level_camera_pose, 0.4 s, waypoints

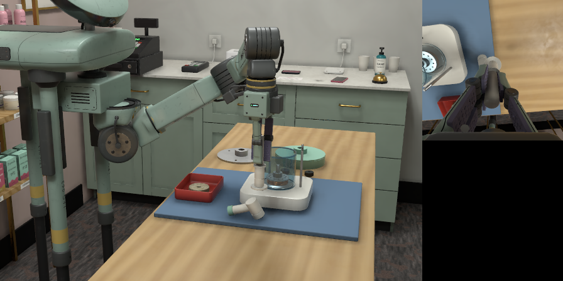R 109 382 1206, 1 100 0, -38 1 -92, 13. Base. Camera 564, 0 28 96, 100 0 0
R527596552501600500462501408013 B500500500

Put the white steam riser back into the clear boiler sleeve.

R538577579501600501462501408007
